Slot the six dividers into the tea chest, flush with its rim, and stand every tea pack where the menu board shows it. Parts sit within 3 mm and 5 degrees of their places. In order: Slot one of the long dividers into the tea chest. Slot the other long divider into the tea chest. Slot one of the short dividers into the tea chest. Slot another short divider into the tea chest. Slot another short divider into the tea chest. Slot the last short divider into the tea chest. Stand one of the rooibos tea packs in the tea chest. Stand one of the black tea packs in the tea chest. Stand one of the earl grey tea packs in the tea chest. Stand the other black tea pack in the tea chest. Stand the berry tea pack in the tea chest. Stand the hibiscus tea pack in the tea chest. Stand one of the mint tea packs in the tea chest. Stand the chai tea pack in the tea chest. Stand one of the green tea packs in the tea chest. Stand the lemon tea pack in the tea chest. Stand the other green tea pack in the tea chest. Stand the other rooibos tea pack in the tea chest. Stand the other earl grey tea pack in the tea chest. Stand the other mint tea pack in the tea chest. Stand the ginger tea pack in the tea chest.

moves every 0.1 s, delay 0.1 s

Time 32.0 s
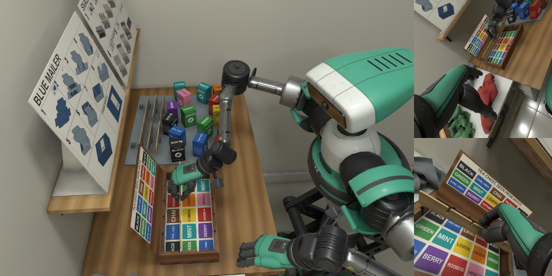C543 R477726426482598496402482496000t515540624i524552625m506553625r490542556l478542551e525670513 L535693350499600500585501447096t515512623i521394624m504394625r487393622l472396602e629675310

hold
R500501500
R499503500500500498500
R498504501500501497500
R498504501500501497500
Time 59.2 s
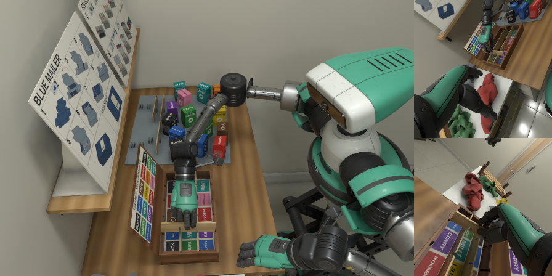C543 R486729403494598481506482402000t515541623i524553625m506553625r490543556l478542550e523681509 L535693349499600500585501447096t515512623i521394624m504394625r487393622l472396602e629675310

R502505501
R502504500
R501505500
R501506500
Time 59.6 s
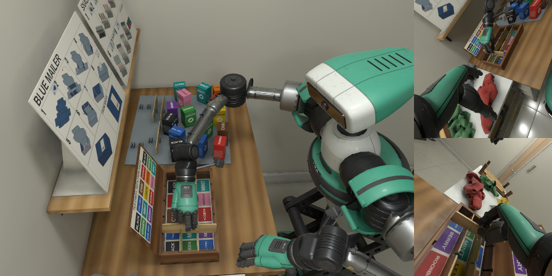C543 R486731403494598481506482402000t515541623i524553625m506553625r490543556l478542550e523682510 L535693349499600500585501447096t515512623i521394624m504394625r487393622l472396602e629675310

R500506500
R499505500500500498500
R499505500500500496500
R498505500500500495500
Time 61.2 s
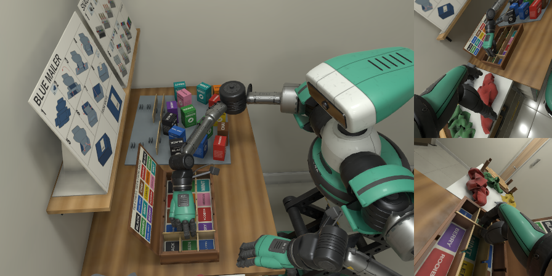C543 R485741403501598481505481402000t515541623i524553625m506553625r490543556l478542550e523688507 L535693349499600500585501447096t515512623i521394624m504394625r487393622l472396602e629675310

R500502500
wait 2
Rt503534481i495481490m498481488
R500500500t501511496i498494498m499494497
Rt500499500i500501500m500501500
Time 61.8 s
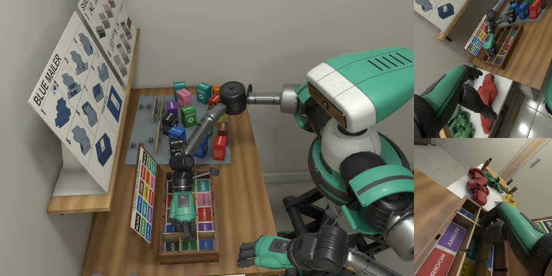C543 R485742403501598481505481402000t515541623i523553625m506553625r490543556l478542550e523688507 L535693349499600500585501447096t515512623i521394624m504394625r487393622l472396602e629675310

Rt500499500i501501500
Rt500499500i501502500m500501500
Rt500499500i500502500m500502500
Rt500494500i500506500m500507500r500499502l500499501
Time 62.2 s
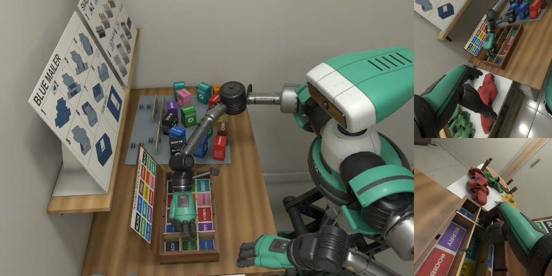C543 R485742403501598481505481402002t515538624i524556626m506555625r490543556l478542550e523688507 L535693349499600500585501447096t515512623i521394624m504394625r487393622l472396602e629675310

Rt500490500i500508499m500509499r500498504l500499503
Rt500493501i500506500m500507500r500497505l501498506
Rm500503500r500499506l500499504
hold
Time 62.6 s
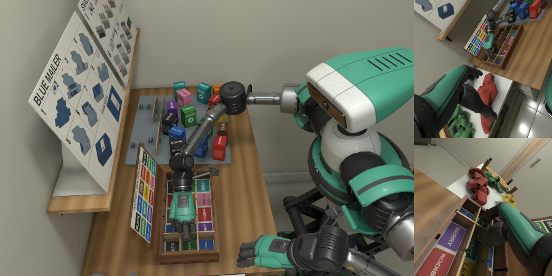C543 R485742403501598481505481402019t515530624i524563625m506564625r490540561l479540555e523688507 L535693349499600500585501447096t515512623i521394624m504394625r487393622l472396602e629675310

Rr500500504l500500502
Rr500500502
Rr500500502
Rr500500501l500500502
hold
R500498501
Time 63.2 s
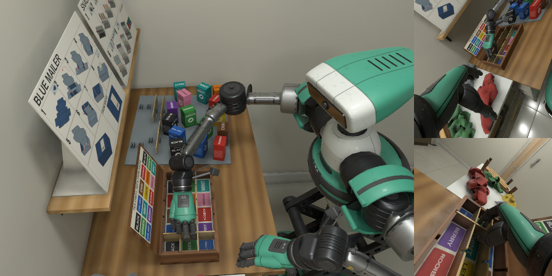C543 R485742403501598481505481402019t515529625i524563625m506564625r490540566l478540559e523688507 L535693349499600500585501447096t515512623i521394624m504394625r487393622l472396602e629675310

R500492501
R500485502l501499501
R497481509
R494480520t500502500i500498500m500498500
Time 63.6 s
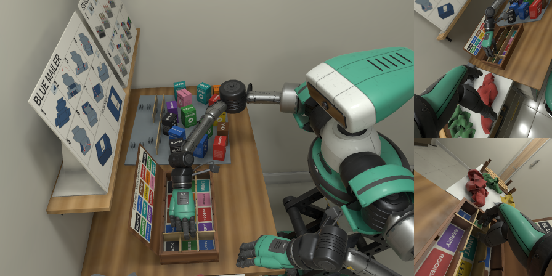C543 R485737404501598481505481402019t515529625i524563625m506564625r490540566l479539560e523686508 L535693349499600500585501447096t515512623i521394624m504394625r487393622l472396602e629675310

R490481534t500506498i499497499m500498499l500500499e506492523
R486483546t500502500i500499500m500498500l500500499e509492528
R483486554500503500500l500501500e513494533
R483489556501507500500l500500501e516496535
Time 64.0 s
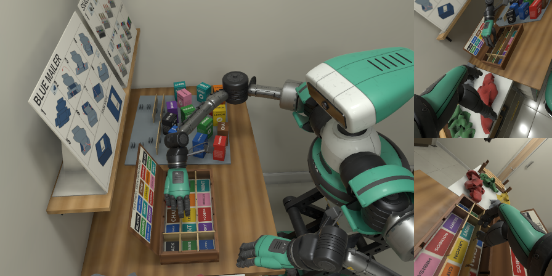C543 R479729422501598481503481402015t515532624i524562625m506562625r490540566l479539559e527683520 L535693349499600500585501447096t515512623i521394624m504394625r487393622l472396602e629675310

R484492557501511499500e519496536
R484492557501514499500e523495536
R484493558501517500500e524494534
R484495558501519500500e526494532
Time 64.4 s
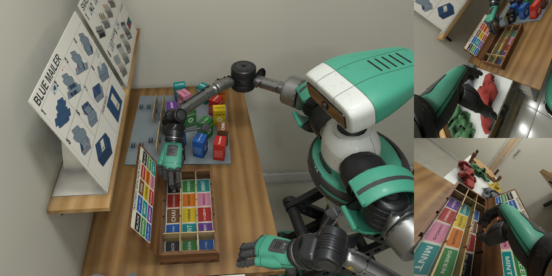C543 R472726447497598482483482403015t515532625i524562625m506562625r490540566l479539560e537681536 L535693349499600500585501447096t515512623i521394624m504394625r487393622l472396602e629675310

R485497558501520499500e525496528
R484496558501521500500e527495526
R485497558502521500500
R485497558502522499500
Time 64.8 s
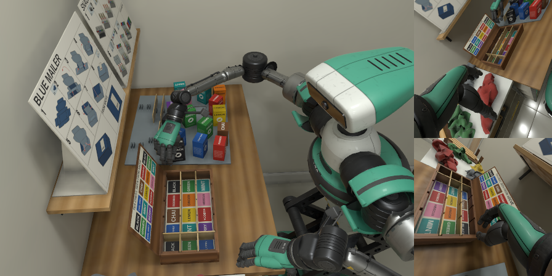C543 R465725473492599485454483413015t515532625i524562625m506562625r490540566l479539560e548679547 L535693349499600500585501447096t515512623i521394624m504394625r487393622l472396602e629675310

R485498558501523499500
R484498558501523500500
R484498558501523500500
R484498558501523499500
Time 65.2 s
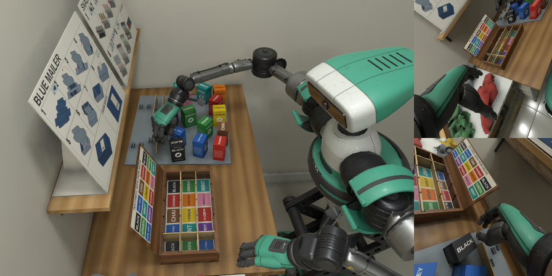C543 R459724498489599489427485433015t515532625i524562625m506562625r490540566l479539560e557679553 L535693349499600500585501447096t515512623i521394624m504394625r487393622l472396602e629675310

R485498558501523499500
R485498558501523499500e509496505
R484499558501522499500e506495503
R484499558501521499500
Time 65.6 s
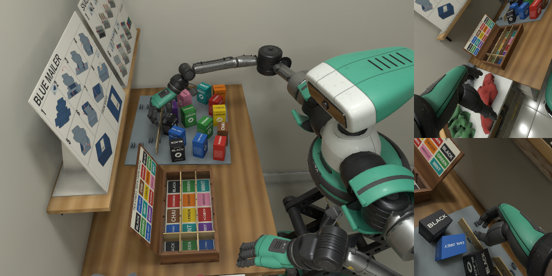C543 R452723523488599494409487461015t515532625i524562625m506562625r490540566l479539560e561678556 L535693349499600500585501447096t515512623i521394624m504394625r487393622l472396602e629675310

R484500558501520499500
R484500558501519500500
R484502558501517500500
R485503557501515500500
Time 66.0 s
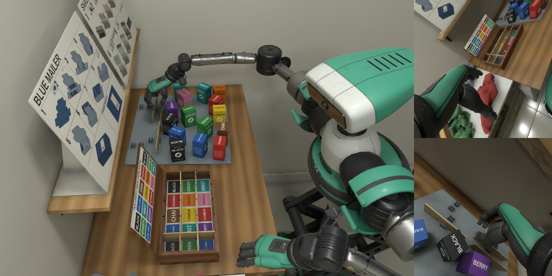C543 R445724549488599498401488488015t515532625i524562625m506562625r490540566l479539560e559678554 L535693349499600500585501447096t515512623i521394624m504394625r487393622l472396602e629675310

R486505552501511500500
R488507545501507500500
R491508532
R494509519
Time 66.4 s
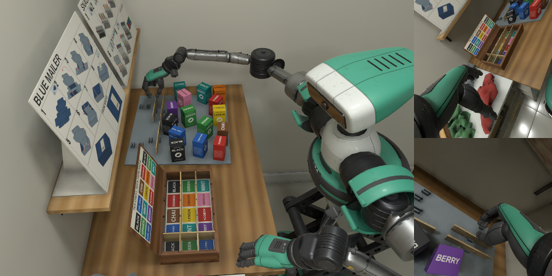C543 R441726568488599500401488500015t515532625i524562625m506562625r490540566l479539560e552680550 L535693350499600500585501447096t515512623i521394624m504394625r487393622l472396602e629675310

R497505508
R499502502
hold
hold
R499508500
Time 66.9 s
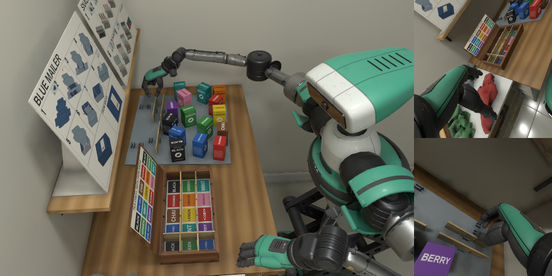C543 R440728570488599500401488499015t515532625i524562625m506562625r490540566l479539560e550680549 L535693349499600500585501447096t515512623i521394624m504394625r487393622l472396602e629675310

R499517500500501499500
R499523500e496504497
R499524499
R500523500
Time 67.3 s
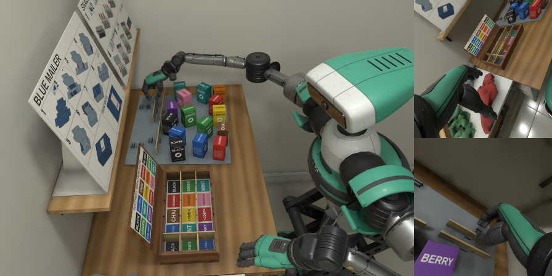C543 R439735570489599500401489500015t515532625i524562625m506562625r490540566l479539560e548682548 L535693350500600500585500447096t515512623i521394624m504394625r487393622l472396602e629675310

R501519500
R501513500
R501508500
R501503500
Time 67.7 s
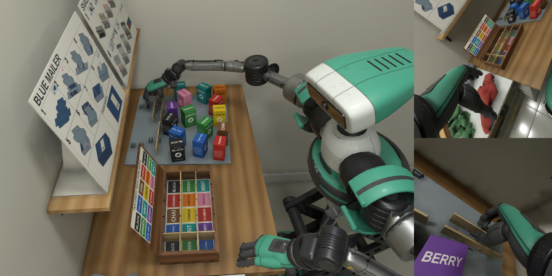C543 R440743570489599500401489500015t515532625i524562625m506562625r490540566l479539560e548685547 L535693350499600500585501447096t515512623i521394624m504394625r487393622l472396602e628675310

hold
hold
Rt500503500i500497500m500498500
Rt500506500i500495500m500495500
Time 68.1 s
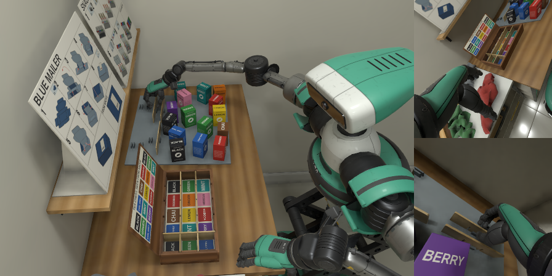C543 R440743570489599500401489500014t515532625i524561625m506561625r490540566l479539560e548685547 L535693349499600500585501447096t515512623i521394624m504394625r487393622l472396602e628675310

Ri500495500
Rt500505500i500494500m500495500
Rt500505500i500494500m500495500
Rt500505500i499494500m500495500
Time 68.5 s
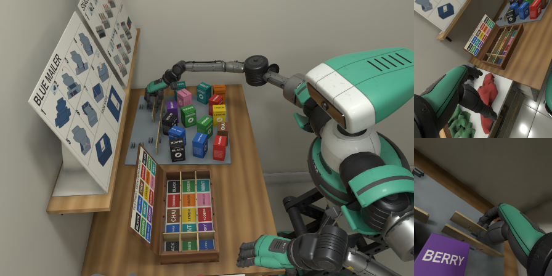C543 R440743570489599500401489500002t515538625i524555626m506555625r490540566l479539560e548685547 L535693349499600500585501447096t515512623i521394624m504394625r487393622l472396602e628675310

Rt500502499i499498499m500499500
Rt502523490i497489495m499491495r500500499l500500498
Rt506542475i495480489m498482488r500500497l501500497
Rt509551462i493473484m498475482
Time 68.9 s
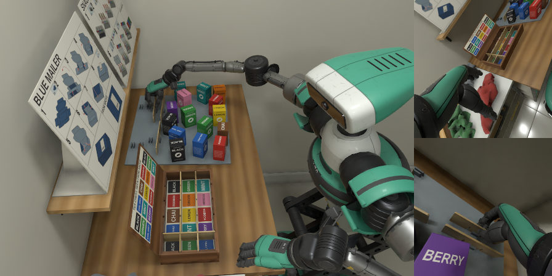C543 R440743570489599500401489500000t515540624i524553625m506554625r490540565l479539558e548685547 L535693350499600500585501447096t515512623i521394624m504394625r487393622l472396602e628675310

Rr500500497l501501497
Rt510549464r500500497
Rr500500497l500500498
Ri493472484r500500497l500500498
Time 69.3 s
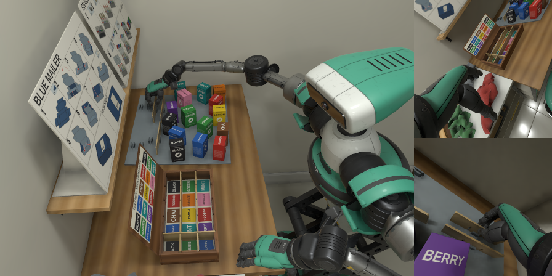C543 R440743570489599500401489500000t515541624i523553625m506554625r490540561l479540555e548685547 L535693349499600500585501447096t515512623i521394624m504394625r487393622l472396602e628675310

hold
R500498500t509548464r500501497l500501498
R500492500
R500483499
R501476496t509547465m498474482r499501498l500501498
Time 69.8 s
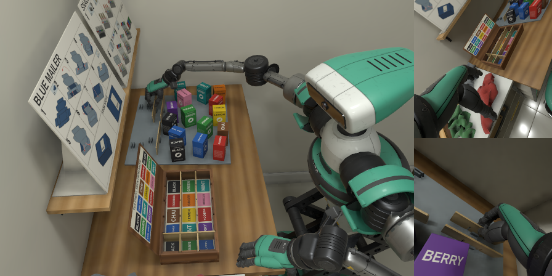C543 R440741570489599500401489500000t515542623i524554626m506554625r490541558l479540553e549684548 L535693350500600500585500447096t515512623i521394624m504394625r487393622l472396602e628675310

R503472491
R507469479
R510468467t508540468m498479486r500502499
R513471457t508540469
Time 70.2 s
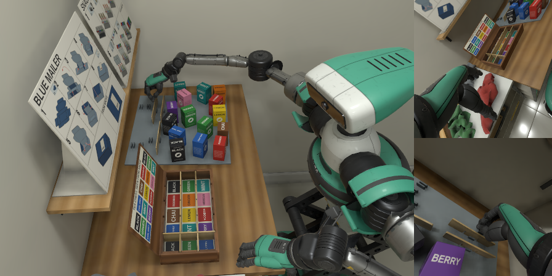C543 R442729564489599501401489500000t515550620i523549624m505549622r490542556l478541551e555679552 L535693350500600500585500447096t515512623i521394624m504394625r487393622l472396602e628675310

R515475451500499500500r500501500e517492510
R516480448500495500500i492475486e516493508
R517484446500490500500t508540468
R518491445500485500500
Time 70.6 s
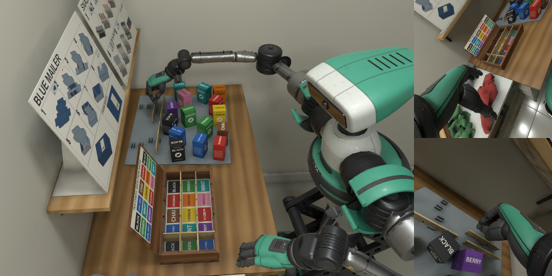C543 R448719543488599501401488496000t515551621i524549625m506549623r490543556l478541551e562677556 L535693349499600500585501447096t515512623i521394624m504394625r487393622l472396602e629675310

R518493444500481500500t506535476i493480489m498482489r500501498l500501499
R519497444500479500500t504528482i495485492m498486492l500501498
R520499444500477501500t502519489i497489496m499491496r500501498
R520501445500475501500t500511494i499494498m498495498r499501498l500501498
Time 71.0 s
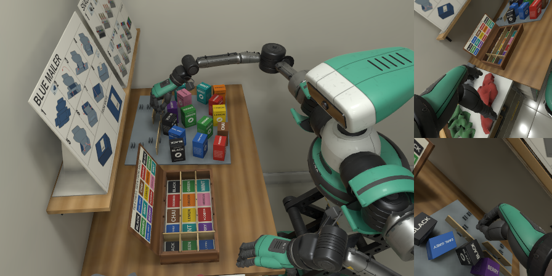C543 R455716519487599498406487469000t515550621i524549625m506549623r490544554l478542549e564677557 L535693349500600500585500447096t515512623i521394624m504394625r487393622l472396602e629675310

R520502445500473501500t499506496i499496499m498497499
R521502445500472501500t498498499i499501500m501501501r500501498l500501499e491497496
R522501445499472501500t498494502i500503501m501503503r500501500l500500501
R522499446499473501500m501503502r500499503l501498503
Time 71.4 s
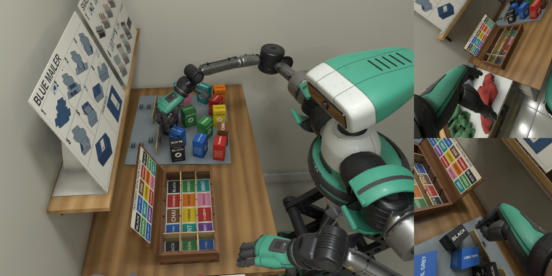C543 R464717496487599494425486435000t515551620i526548625m504548624r490544553l477543548e561677555 L535693350499600500585501447096t515512623i521394624m504394625r487393622l472396602e629675310

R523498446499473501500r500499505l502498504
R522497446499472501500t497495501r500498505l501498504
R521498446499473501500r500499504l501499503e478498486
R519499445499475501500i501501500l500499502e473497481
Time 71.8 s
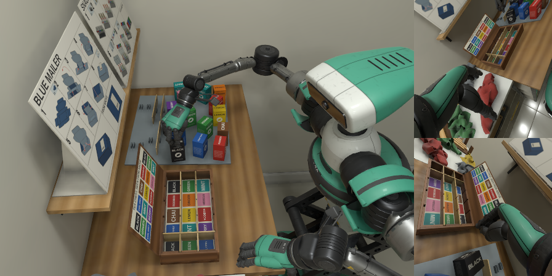C543 R474716472489599488457485411000t515550620i526550626m505548624r490542558l478541553e552676550 L535693350499600500585500447096t515512623i521394624m504394625r487393622l472396602e629675310

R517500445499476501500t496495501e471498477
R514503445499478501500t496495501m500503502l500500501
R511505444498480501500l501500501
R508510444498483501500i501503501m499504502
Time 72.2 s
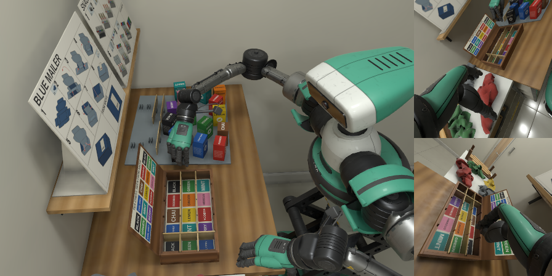C543 R481717448492598484490484402000t515549620i526549625m505548624r490542560l478540554e539677539 L535693349499600500585501447096t515512623i521394624m504394625r487393622l472396602e629675310

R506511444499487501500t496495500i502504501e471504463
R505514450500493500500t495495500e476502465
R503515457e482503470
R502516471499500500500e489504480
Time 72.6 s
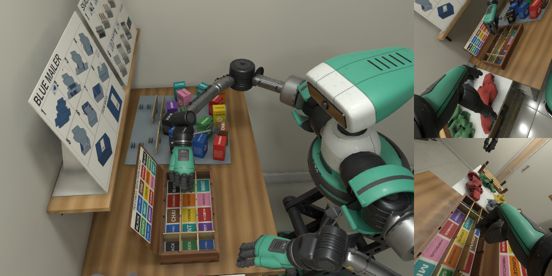C543 R483722425495598483506483402000t515548618i526549625m504548624r490542560l479540555e529679524 L535693349500600500585500447096t515512623i521394624m504394625r487393622l472396602e629675310

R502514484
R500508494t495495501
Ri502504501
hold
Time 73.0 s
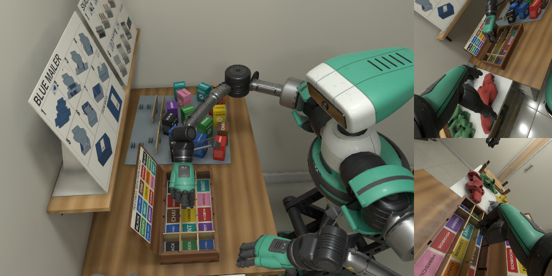C543 R484727419494598482506482402000t515548618i526548625m504547624r490542560l479540555e527680521 L535693349499600500585500447096t515512623i521394624m504394625r487393622l472396602e629675310

hold
R501500500
R500500502t495495501i503505501m499505503r500499501
R498499509t495491502i504507502m499507503l500500501
R495498517500501500500t495485503i504513503m500513504r500500502l500499502
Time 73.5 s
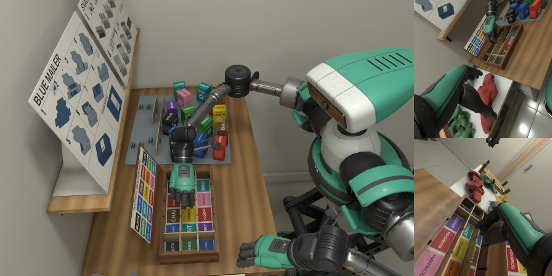C543 R483727420494598482506482402000t514545619i528550626m503550625r490541561l479540555e528680522 L535693349499600500585501447096t515512623i521394624m504394625r487393622l472396602e629675310

R491498530500504500500t496483502i501514503m499513502r500500502l501498503
R487497542501508500500t499489501i500512502m500509500r500500502l501499503
R484497551501512500500t501495501i499509501m501504499r500500502l500500502e520496531
R483498555501515499500t502499502i499506500r500500502e523495531
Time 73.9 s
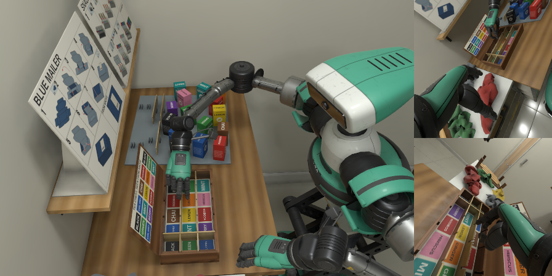C543 R478726437492598483495483402018t510529621i528562628m503563627r490541563l479539558e534680533 L535693349500600500585501447096t515512623i521394624m504394625r487393622l472396602e629675310

R483498556500517499500t503501502i499504500r500500502l500500501e525496530
R483498556501519499500i499503499m501500499e526496528
R483498557501520499500i499503499m501499499r500499501e524497524
R483496556501521499500t501501501i499504499r500499501e525497522
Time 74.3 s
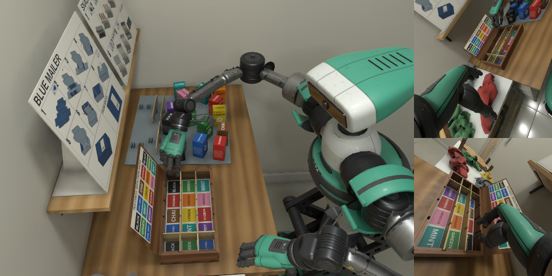C543 R471725461489598486468483407017t513530623i525561628m505563626r490541565l479539559e545678545 L535693349499600500585501447096t515512623i521394624m504394625r487393622l472396602e629675310

R483497556501522498500t501501501m501499500e524497519
R483496556501523498500
R483497557500524499500t501501500i500498498
R482497557500524499500t502501501i499497498
